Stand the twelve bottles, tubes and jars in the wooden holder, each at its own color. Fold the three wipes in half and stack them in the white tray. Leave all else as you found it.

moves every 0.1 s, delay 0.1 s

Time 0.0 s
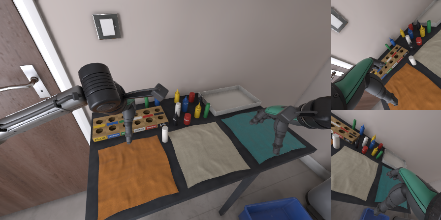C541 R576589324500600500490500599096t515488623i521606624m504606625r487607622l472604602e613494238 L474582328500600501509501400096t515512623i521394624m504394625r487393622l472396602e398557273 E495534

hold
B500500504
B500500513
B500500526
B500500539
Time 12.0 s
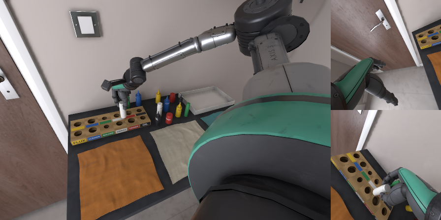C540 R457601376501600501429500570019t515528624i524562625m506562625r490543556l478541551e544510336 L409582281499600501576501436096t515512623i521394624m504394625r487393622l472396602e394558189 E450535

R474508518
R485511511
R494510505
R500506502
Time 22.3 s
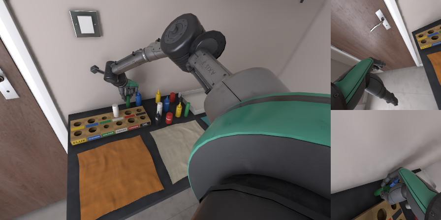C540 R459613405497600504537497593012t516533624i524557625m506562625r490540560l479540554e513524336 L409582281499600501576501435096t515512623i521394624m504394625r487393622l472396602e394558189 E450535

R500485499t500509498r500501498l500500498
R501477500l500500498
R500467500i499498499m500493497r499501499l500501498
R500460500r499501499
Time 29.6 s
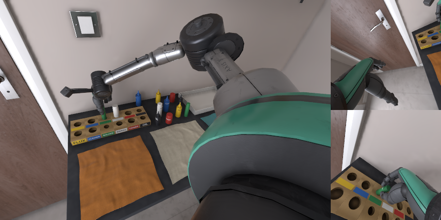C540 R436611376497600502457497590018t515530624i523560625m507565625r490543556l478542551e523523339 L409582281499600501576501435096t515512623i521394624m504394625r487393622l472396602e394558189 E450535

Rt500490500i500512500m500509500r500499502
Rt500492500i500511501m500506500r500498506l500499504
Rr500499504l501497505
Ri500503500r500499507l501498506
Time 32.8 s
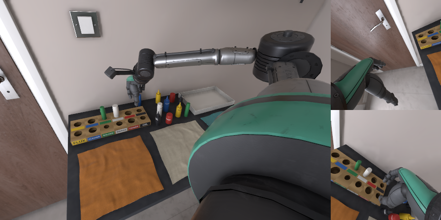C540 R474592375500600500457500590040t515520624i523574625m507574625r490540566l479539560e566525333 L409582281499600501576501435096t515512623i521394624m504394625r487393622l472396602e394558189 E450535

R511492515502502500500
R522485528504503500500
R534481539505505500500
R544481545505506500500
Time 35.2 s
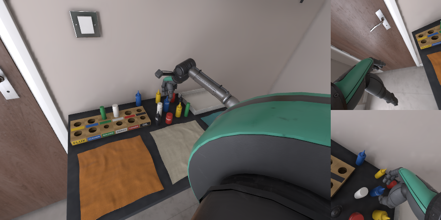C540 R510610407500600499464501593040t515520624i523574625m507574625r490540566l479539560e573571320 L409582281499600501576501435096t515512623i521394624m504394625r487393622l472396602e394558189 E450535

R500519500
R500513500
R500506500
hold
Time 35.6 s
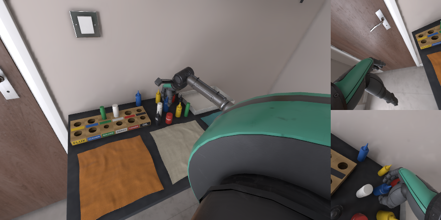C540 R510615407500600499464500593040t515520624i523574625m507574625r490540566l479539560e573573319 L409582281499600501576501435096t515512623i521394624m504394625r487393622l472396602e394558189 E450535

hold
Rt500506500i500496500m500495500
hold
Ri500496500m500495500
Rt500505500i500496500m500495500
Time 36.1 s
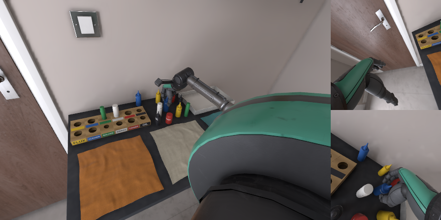C540 R510615407500600500464500593030t515525624i523570625m507570625r490540566l479539560e573573319 L409582281499600501576501435096t515512623i521394624m504394625r487393622l472396602e394558189 E450535

Rt500504500i500496500m500495500
Rt500504500i500496500m500495500
Rt500501500i500501500m500499500
Rt501506499i500499500m500498499r500500499
Rt501510497i500497499m500496498r500500497l501501498
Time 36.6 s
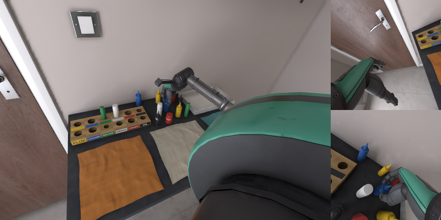C540 R510615407500600500464500593026t515527625i524568625m507567626r490540566l479539560e573573319 L409582281499600501576501435096t515512623i521394624m504394625r487393622l472396602e394558189 E450535

Rt501513497i499495499m499494498
Rt501511497i499495499m499494498r500500497l501500497
Rt500511497i499494498m500493497r500500497l500500497
Rr500500497
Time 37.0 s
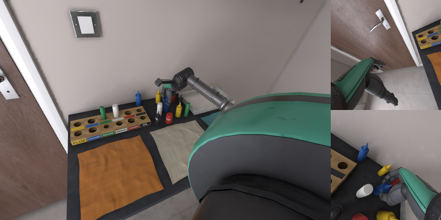C540 R510615407500600500464500593024t515529624i523568625m506566626r490540563l479539557e573573319 L409582281499600501576501435096t515512623i521394624m504394625r487393622l472396602e394558189 E450535

Ri500494499m500493498r500500497l500500498
Rm500494498r500500497l500501498
R500497499
R500493499r500501498l500501498
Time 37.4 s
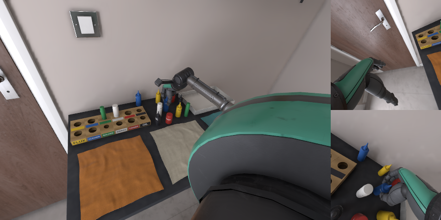C540 R510615407500600500464500593023t515528624i524567625m507566625r490540559l479540554e573573319 L409582281499600501576501435096t515512623i521394624m504394625r487393622l472396602e394558189 E450535

R500485500
R500475500
R499465500r499501499l500501498
R500459500
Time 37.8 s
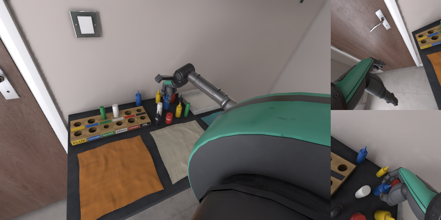C540 R510607406500600500464500593023t515528624i524567625m507566625r490541558l478541552e573570320 L409582281499600501576501435096t515512623i521394624m504394625r487393622l472396602e394558189 E450535

R496457498
R490460495r500501499e500482510
R479470491
R468485486500499500500
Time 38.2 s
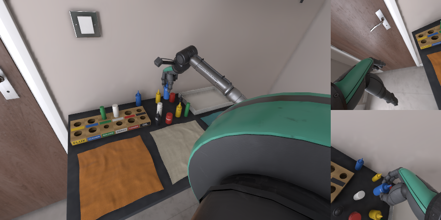C540 R507590405500600500464500593023t515528624i524567625m507566625r490542556l478542551e573563324 L409582281499600501576501436096t515512623i521394624m504394625r487393622l472396602e394558189 E450535

R461496483
R458500482501499500500
R458500482
R458500482500498501500
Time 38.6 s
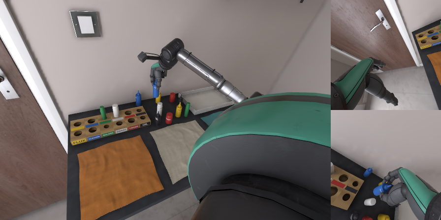C540 R491588398500600501463500593023t515528624i524567625m507566625r490542556l478542551e566564328 L409582281499600501576501435096t515512623i521394624m504394625r487393622l472396602e394558189 E450535

R458500482
R458500482
R458500482500499500500
R459500482501498500500
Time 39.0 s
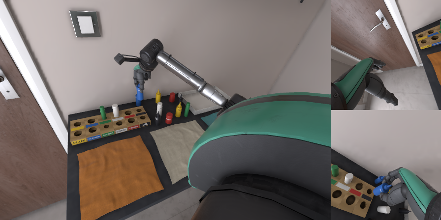C540 R473588391500600500462500592023t515528624i524567625m507566625r490542556l478542551e553569331 L409582281499600501576501435096t515512623i521394624m504394625r487393622l472396602e394558189 E450535

R459500482
R459499481
R458499481500499501500
R458500482500498501500
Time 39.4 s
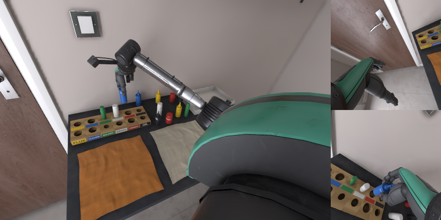C540 R456588383500600501460499592023t515528624i524567625m507566625r490542556l478542551e538572332 L409582281499600501576501435096t515512623i521394624m504394625r487393622l472396602e394558189 E450535

R459500482500498500500
R459500482
R459500482501499500500
R459501482
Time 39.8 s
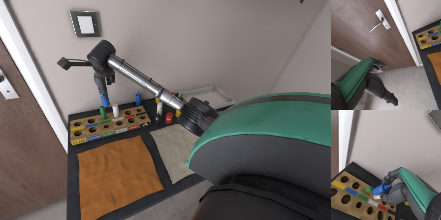C540 R436589375500600501458499591023t515528624i524567625m507566625r490542556l478542551e523573330 L409582281499600501576501436096t515512623i521394624m504394625r487393622l472396602e394558189 E450535

R466510485501499501500
R478526490
R490536495500499500500
R497536498e504509495
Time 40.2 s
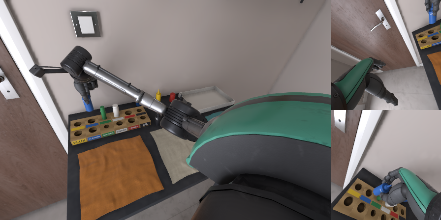C540 R425598370500600501457499590023t515528624i524567625m507566625r490542556l478542551e516576327 L409582281499600501576501435096t515512623i521394624m504394625r487393622l472396602e394558189 E450535

R500528500
R501519500
R501510499
hold
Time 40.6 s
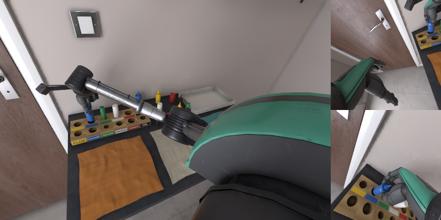C540 R425607370500600501457498590023t515528624i524567625m507566625r490542556l478542551e517578325 L409582281499600501576501435096t515512623i521394624m504394625r487393622l472396602e394558189 E450535

R500500500
hold
R500499500
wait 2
R500499501
R500499502499500502500
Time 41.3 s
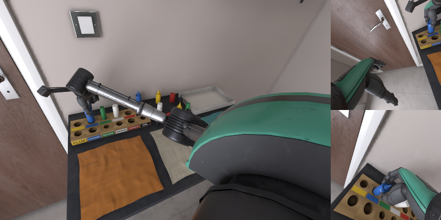C540 R425607370499600501457498590023t515528624i524567625m507566625r490542556l478542551e517578325 L409582281499600501576501435096t515512623i521394624m504394625r487393622l472396602e394558189 E450535

R499500502
R500501501499500501500
R500501500
R500502500
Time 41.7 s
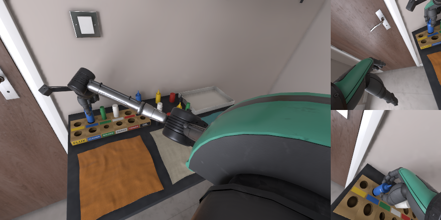C540 R425607371497600500457499590023t515528624i524567625m507566625r490542556l478542551e517578325 L409582281499600501576501435096t515512623i521394624m504394625r487393622l472396602e394558189 E450535

R500503500
R500504500
R500505500
R500506500
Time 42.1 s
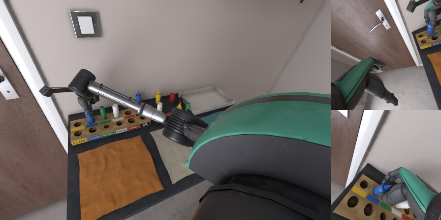C540 R425609371497600500457499590023t515528624i524567625m507566625r490542556l478542551e518579325 L409582281499600501576501435096t515512623i521394624m504394625r487393622l472396602e394558189 E450535

R501506499
R501505499
R500505500
R500505500
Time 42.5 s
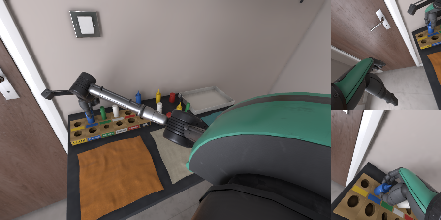C540 R425612371497600500457499590023t515528624i524567625m507566625r490542556l478542551e518580325 L409582281499600501576501435096t515512623i521394624m504394625r487393622l472396602e394558189 E450535

R500505500
R500505500
R500504500
R500499500
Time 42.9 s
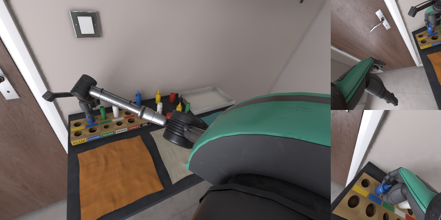C539 R424613371497600500457498590023t515528624i524567625m507566625r490542556l478542551e518580324 L409582281499600501576501435096t515512623i521394624m504394625r487393622l472396602e394558189 E450535

hold
hold
Rt502511497i498494498r500501499
hold
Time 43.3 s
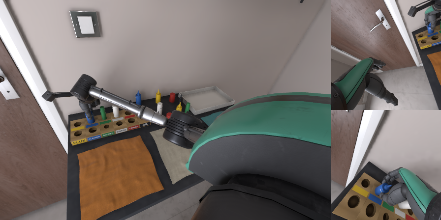C540 R425613371497600500457499590023t515528624i524567625m507566625r490542556l478542551e518580324 L409582281499600501576501435096t515512623i521394624m504394625r487393622l472396602e394558189 E450535

hold
Rt500506498i500497499m500497499
Rt499501500i501500500m500499500
Rt499499500i500501500m500501500
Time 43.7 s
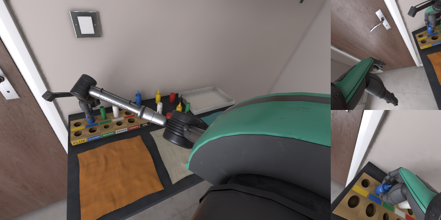C540 R425613371497600500457499590024t516527624i523567625m507566625r490543556l478542550e518580324 L409582281499600501576501435096t515512623i521394624m504394625r487393622l472396602e394558189 E450535

Rt500499500i500502500m500502500
Rt500498500i500502500m500503500
R501500500t500498500i500503500m500503500
Rt500495500i500505500m500505500r500498504l500500502
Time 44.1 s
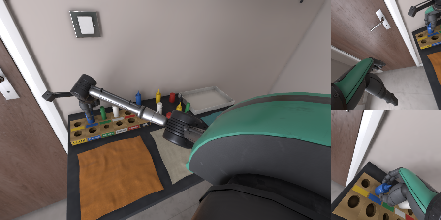C540 R425613371497600500457499590029t515525624i524569625m507568625r490543556l478542550e518580324 L409582281499600501576501435096t515512623i521394624m504394625r487393622l472396602e394558189 E450535

Ri500503500l500499503
Rm500503500r500498507l501498506
Rl500499504
Rt500499500r500500503
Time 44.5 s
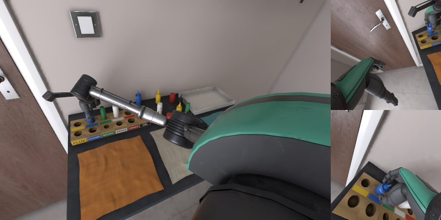C540 R425613371497600500457499590037t515521624i524573625m507573625r490541561l478540555e518580324 L409582281499600501576501435096t515512623i521394624m504394625r487393622l472396602e394558189 E450535

Rr500500502l500500502
Rr500500502
Rr500500502
Rr500500502l501500501
R500497499
R500493499l500500501
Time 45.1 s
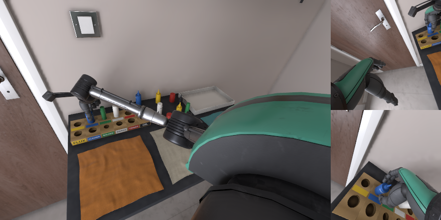C540 R425613371497600500457499590038t515521624i524573625m507573625r490540566l479540558e518580324 L409582281499600501576501435096t515512623i521394624m504394625r487393622l472396602e394558189 E450535

R500485500l500499501
R500475500
R503468502500501500500
R509465507500504500500
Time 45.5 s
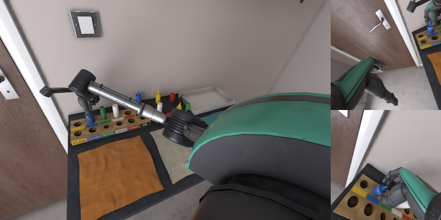C540 R425605371497600500457499590038t515521624i524573625m507573625r490540566l478539559e517577326 L409582281499600501576501435096t515512623i521394624m504394625r487393622l472396602e394558189 E450535

R518471513500507500500
R529485520500510500500
R536496525500512500500
R538500527500512500500
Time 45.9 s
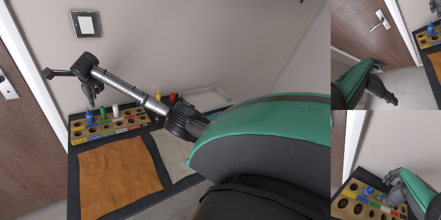C539 R436596379497600501470498595038t515521624i524573625m507573625r490540566l478539559e522575329 L409582281499600501576501435096t515512623i521394624m504394625r487393622l472396602e394558189 E450535

R538500526500512500500
R538500526500513500500e521495506
R538500526500513500500
R538500526500513499500
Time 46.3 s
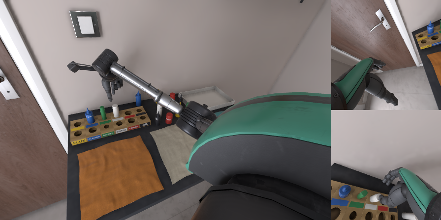C540 R450596388497600501485498599038t515521624i524573625m507573625r490540566l478539559e531574331 L409582281499600501576501435096t515512623i521394624m504394625r487393622l472396602e394558189 E450535

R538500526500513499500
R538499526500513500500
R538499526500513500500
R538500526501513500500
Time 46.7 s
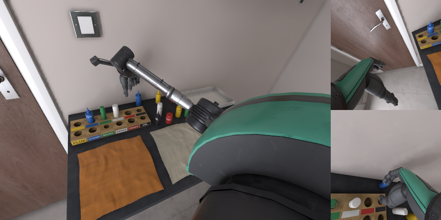C540 R466596399497600501504499600038t515521624i524573625m507573625r490540566l478539559e538573331 L409582281499600501576501435096t515512623i521394624m504394625r487393622l472396602e394558189 E450535

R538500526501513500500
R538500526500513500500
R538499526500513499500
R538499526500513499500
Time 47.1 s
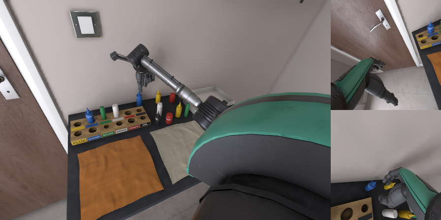C540 R484596412498600502525499597038t515521624i524573625m507573625r490540566l478539559e542570332 L409582281499600501576501435096t515512623i521394624m504394625r487393622l472396602e394558189 E450535

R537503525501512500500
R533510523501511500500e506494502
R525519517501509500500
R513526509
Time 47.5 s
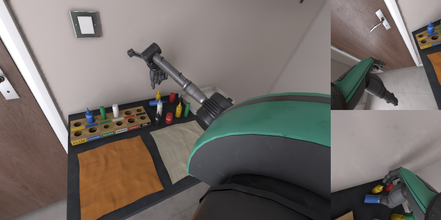C539 R497599421498600502539499592038t515521624i524573625m507573625r490540566l478539559e544568333 L409582281499600501576501435096t515512623i521394624m504394625r487393622l472396602e394558189 E450535

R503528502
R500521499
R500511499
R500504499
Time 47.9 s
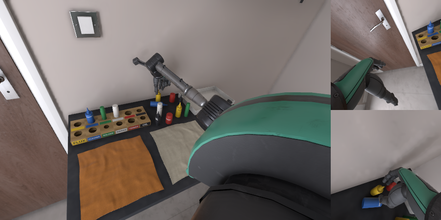C540 R499609422498600503541498591038t515521624i524573625m507573625r490540566l478539559e544571332 L409582281499600501576501435096t515512623i521394624m504394625r487393622l472396602e394558189 E450535

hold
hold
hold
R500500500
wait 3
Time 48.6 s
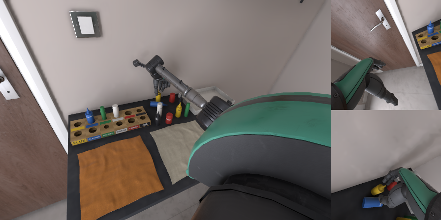C540 R499610422498600503541498591038t515521624i524573625m507573625r490540566l478539559e544571332 L409582281499600501576501435096t515512623i521394624m504394625r487393622l472396602e394558189 E450535

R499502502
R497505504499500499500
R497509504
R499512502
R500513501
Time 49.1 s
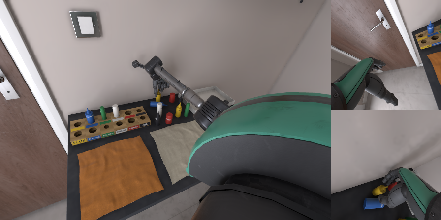C540 R498613424499600502541499591038t515521624i524573625m507573625r490540566l478539559e541571332 L409582281499600501576501435096t515512623i521394624m504394625r487393622l472396602e394558189 E450535

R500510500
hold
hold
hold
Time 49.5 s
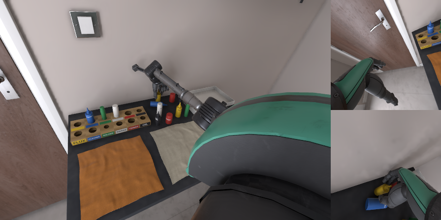C539 R498616424499600502541499591038t515521624i524573625m507573625r490540566l478539559e540572332 L409582281499600501576501435096t515512623i521394624m504394625r487393622l472396602e394558189 E450535

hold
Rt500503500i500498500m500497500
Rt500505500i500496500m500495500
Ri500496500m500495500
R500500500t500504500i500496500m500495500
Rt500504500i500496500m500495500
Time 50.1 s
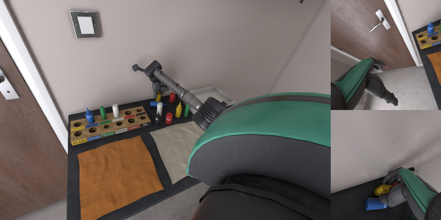C540 R498616424499600502541498591028t515525624i524569625m507568625r490540566l478539559e540572332 L409582281499600501576501435096t515512623i521394624m504394625r487393622l472396602e394558189 E450535

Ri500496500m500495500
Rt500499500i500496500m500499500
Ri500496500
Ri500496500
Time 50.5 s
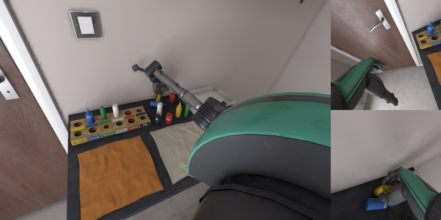C539 R498616424499600502541498591025t515525624i524564625m507565626r490540566l478539559e540572332 L409582281499600501576501435096t515512623i521394624m504394625r487393622l472396602e394558189 E450535

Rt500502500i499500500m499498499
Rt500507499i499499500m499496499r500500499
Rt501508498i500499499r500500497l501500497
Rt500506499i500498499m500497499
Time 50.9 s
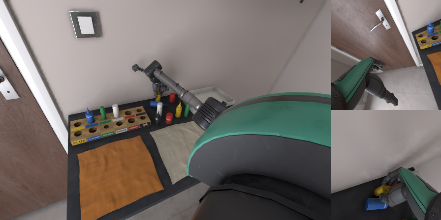C540 R498616424499600502541498591023t515526624i523564626m506564625r490540566l478539559e540572332 L409582281499600501576501435096t515512623i521394624m504394625r487393622l472396602e394558189 E450535

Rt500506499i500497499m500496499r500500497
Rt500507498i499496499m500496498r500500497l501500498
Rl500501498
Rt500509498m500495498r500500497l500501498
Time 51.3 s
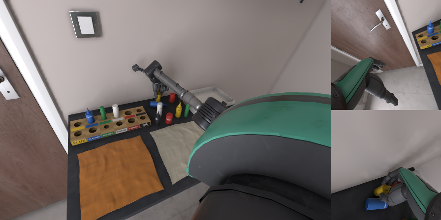C539 R498616424499600502541499591022t515527624i523563625m506564625r490540562l479539556e540572332 L409582281499600501576501435096t515512623i521394624m504394625r487393622l472396602e394558189 E450535

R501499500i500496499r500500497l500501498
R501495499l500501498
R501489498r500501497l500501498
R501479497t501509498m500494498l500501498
